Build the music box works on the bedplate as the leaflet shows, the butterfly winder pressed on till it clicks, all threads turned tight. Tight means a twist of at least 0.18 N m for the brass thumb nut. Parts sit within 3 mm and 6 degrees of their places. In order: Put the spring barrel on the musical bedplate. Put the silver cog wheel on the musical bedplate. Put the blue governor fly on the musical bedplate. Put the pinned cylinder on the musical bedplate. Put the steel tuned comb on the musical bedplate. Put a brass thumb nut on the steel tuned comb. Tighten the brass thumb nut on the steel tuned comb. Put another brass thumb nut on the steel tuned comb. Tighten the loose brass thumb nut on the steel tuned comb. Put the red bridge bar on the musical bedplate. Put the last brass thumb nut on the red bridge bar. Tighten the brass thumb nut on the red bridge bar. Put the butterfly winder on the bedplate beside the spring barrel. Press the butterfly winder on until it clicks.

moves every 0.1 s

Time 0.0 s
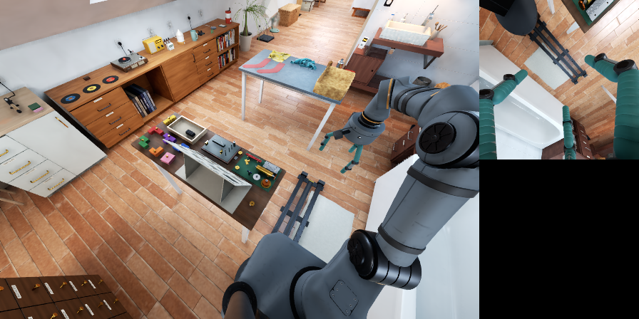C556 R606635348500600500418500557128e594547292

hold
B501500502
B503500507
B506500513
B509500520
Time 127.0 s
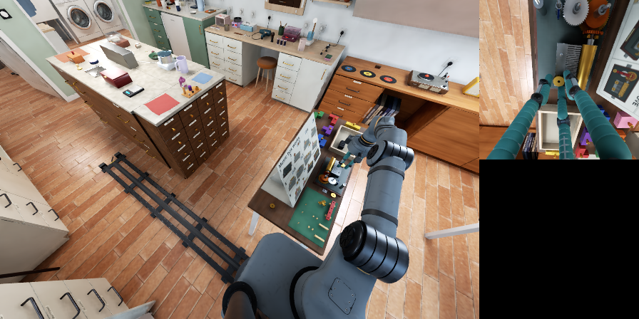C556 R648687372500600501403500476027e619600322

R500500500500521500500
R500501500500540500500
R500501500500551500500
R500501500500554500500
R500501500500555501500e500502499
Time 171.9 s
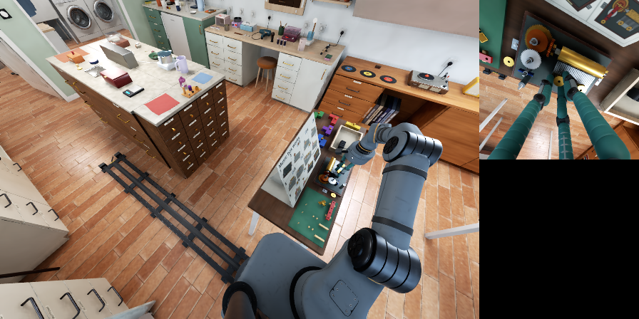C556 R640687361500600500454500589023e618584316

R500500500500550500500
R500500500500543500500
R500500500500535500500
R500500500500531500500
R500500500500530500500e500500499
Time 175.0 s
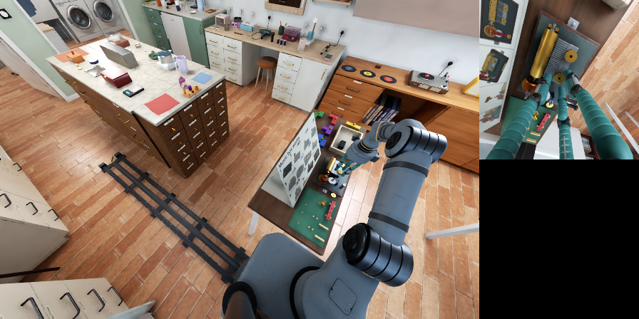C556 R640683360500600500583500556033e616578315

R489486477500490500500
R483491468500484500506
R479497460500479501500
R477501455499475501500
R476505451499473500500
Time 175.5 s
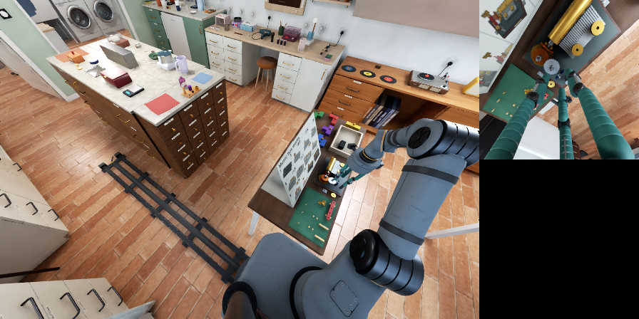C556 R631679342500600501561499579040e613563305

R475508450499473500500
R476509451499473501500
R477511454499475501500
R481514461499480501500e499499488
R485517470499484501500
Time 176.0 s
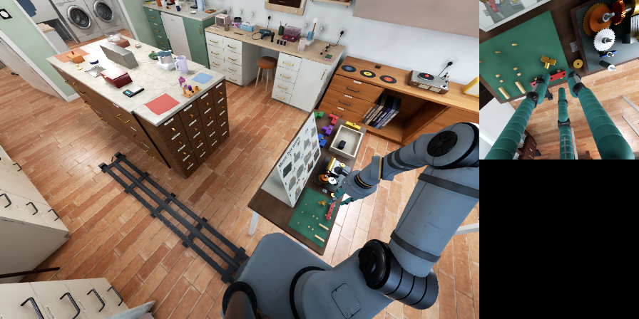C556 R619685318500600501518499598040e610557295

R490516480499489501500
R494513488499494501500
R496509494
R498505498500499500500
R500502499
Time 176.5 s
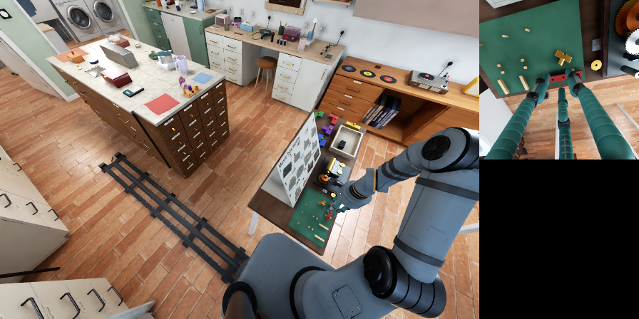C556 R616691312500600501507499600040e611560296

hold
hold
hold
R500505500500501500500
R500510501
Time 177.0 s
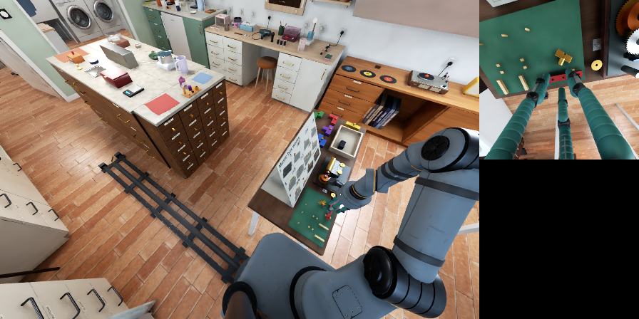C556 R616692312500600501507499600040e611561296

R500511501
R499510500
R500506500
R500503500
hold
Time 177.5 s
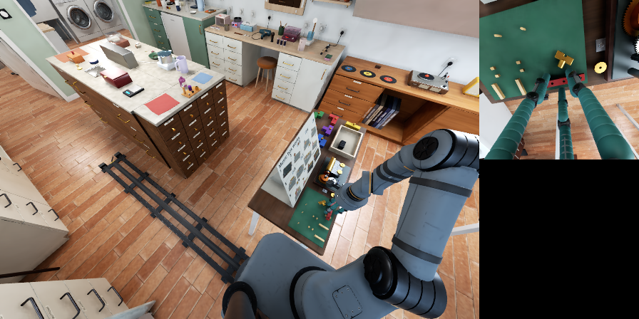C556 R616696312500600501508500600040e612565299

hold
R500500500500500501480
hold
hold
hold
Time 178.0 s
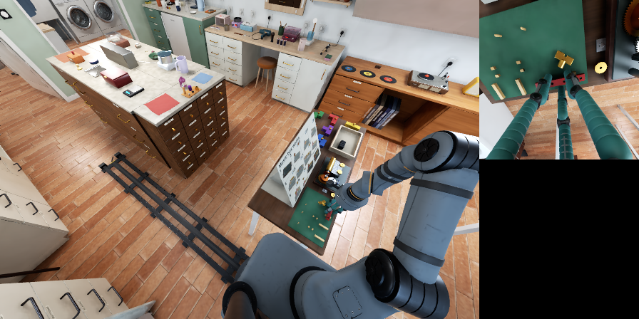C556 R616696312499600501508500600028e612565298

hold
hold
hold
R500500500500500500493
hold
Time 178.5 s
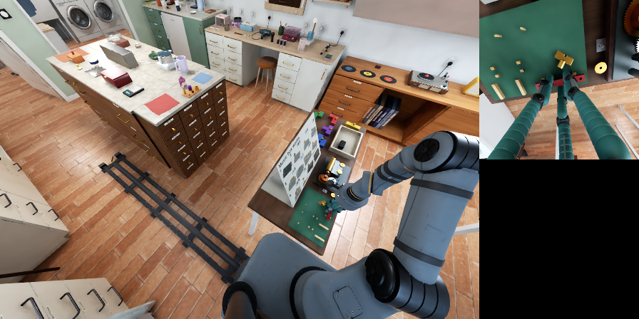C556 R616696312499600501508500600025e612565298

R500500500500500500504
hold
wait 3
R500494501
R501488502500498500500
R502483507500490499500
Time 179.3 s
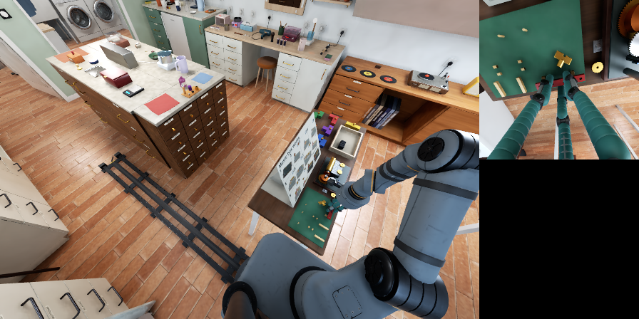C556 R616693312499600501505499600025e612563297

R504481514500480499500
R507481522500470500500
R510482527500462500500
R512483531500456500500
R513485534500452499500
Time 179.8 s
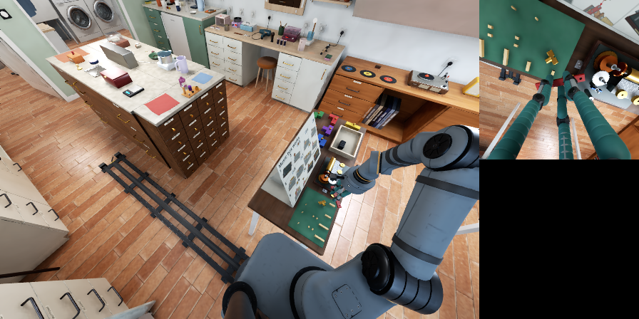C556 R621683326499600500442499582025e610559296

R513486535501451499500
R513487534501452500500
R513490531501457500500
R512494529501464499500
R509498522501475499500
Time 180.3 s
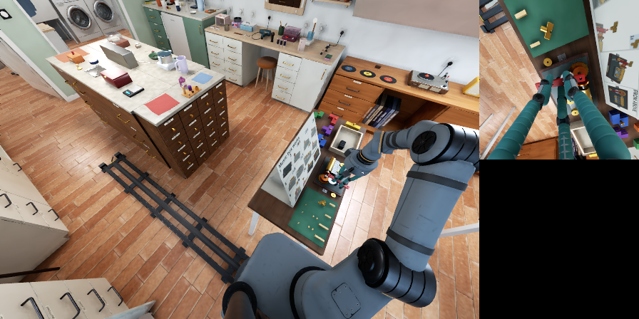C556 R627677343499600500402499518025e611563302

R505500516500484499500
R504500509500491500500
R502500505501496500500
hold
hold
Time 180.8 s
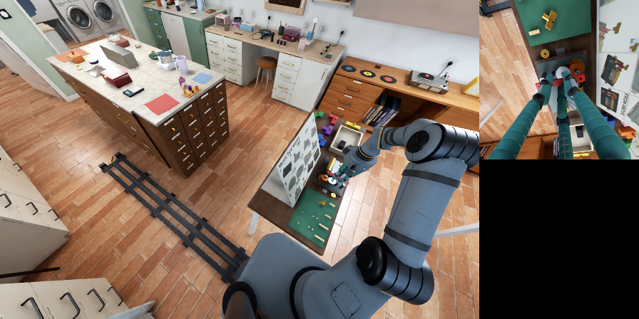C556 R629678346499600501400499507025e612565304

hold
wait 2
R500501500499500500500
R500504500
R500506501499501500500
R500506500
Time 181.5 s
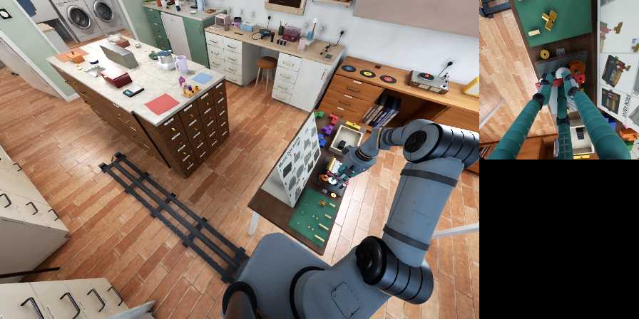C556 R628679346499600500400499508025e612567305

R500505500
R500505500
R500504500
R500504500
R500505499
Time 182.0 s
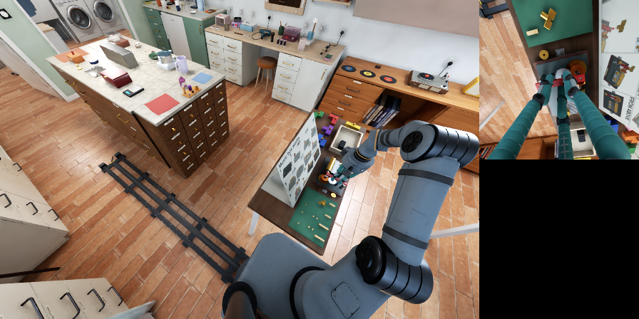C556 R628682346499600500400499508025e612568306

R500505500
R500505500
R500505500
R500504500
R500502500
